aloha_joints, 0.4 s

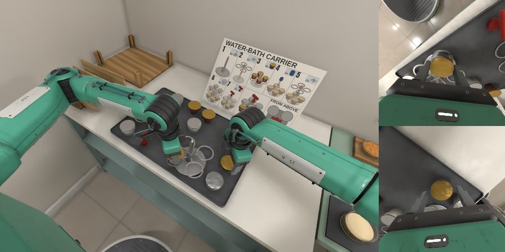R joints 102 30 -109 102 -83 75 -64, 570 -107 63, 1 0 -100, -73 -69 0, 76. L joints 78 32 -78 121 78 -94 40, 475 63 85, 9 -10 -99, 72 70 -1, 58. Torso joints 621. Base. Camera 216 -126 628, 55 30 -77, 54 -84 6
[1.353, 0.566, -1.355, 2.110, 1.370, -1.639, 0.706, 0.53, 1.773, 0.528, -1.903, 1.786, -1.456, 1.312, -1.113, 0.69, 0.621, 0.000, 0.000, 0.000]

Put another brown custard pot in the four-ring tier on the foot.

[1.320, 0.569, -1.378, 2.108, 1.325, -1.614, 0.700, 0.48, 1.750, 0.523, -1.914, 1.784, -1.484, 1.293, -1.104, 0.69, 0.621, 0.000, 0.000, 0.000]
